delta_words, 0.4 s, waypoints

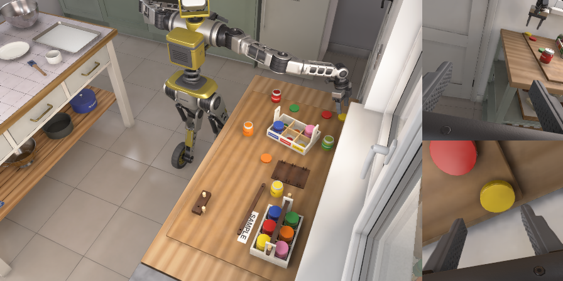R 609 1244 1336, 22 96 -18, 65 0 76, 64. L 22 1124 1966, 87 17 -47, -48 0 -88, 90. Base. Camera 1328, -3 74 67, 100 4 0

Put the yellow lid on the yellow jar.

R right 16 down 55 near 3 tipaway 0 L right 0 open 1 B500500500
